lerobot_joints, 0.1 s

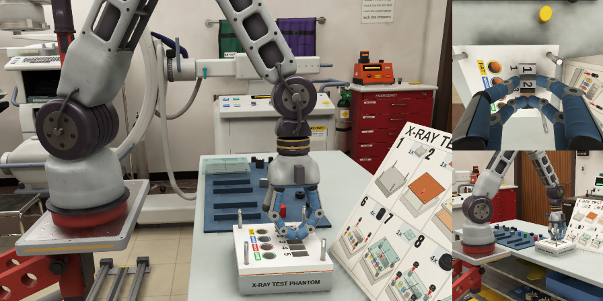R joints 17 26 125 -12 28 -6, 699 -152 73, 0 -10 -99, 100 0 0, 23, tips 18 -19 147, 18 20 146, -18 6 143, -18 -7 142. Torso joints 425. Base. Camera 540 -774 405, 5 96 -26, 100 -6 -3
{"j1.pos": 16.6, "j2.pos": 25.6, "j3.pos": 124.6, "j4.pos": -11.8, "j5.pos": 28.4, "j6.pos": -6.5, "grip.pos": 18, "thumb_x.pos": 18.3, "thumb_y.pos": -18.5, "thumb_z.pos": 146.5, "index_x.pos": 18.4, "index_y.pos": 20.2, "index_z.pos": 146.4, "middle_x.pos": -18.4, "middle_y.pos": 6.4, "middle_z.pos": 142.6, "ring_x.pos": -18.4, "ring_y.pos": -6.8, "ring_z.pos": 142.5, "t1.pos": 425.0, "forward.pos": 0.0, "left.pos": 0.0, "turn_left.pos": 0.0}

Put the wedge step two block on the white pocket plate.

{"j1.pos": 16.6, "j2.pos": 25.9, "j3.pos": 124.6, "j4.pos": -11.8, "j5.pos": 28.1, "j6.pos": -6.5, "grip.pos": 8, "thumb_x.pos": 18.3, "thumb_y.pos": -18.6, "thumb_z.pos": 146.5, "index_x.pos": 18.4, "index_y.pos": 20.2, "index_z.pos": 146.4, "middle_x.pos": -18.4, "middle_y.pos": 6.4, "middle_z.pos": 142.6, "ring_x.pos": -18.4, "ring_y.pos": -6.8, "ring_z.pos": 142.5, "t1.pos": 425.0, "forward.pos": 0.0, "left.pos": -0.2, "turn_left.pos": 0.0}
